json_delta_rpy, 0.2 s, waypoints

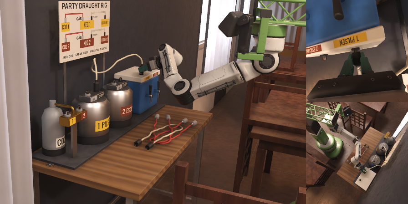R 917 -418 264, 80 -42 -43, 46 89 0, 24. Camera 590 1581 696, 12 -95 -29, -99 -14 6

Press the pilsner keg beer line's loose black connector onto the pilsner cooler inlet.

{"arm": {"position": {"x": -1.4, "y": 1.5, "z": -10.2}, "rotation": {"roll": 0.6, "pitch": 0.8, "yaw": 0.2}, "grip": 0.00}}
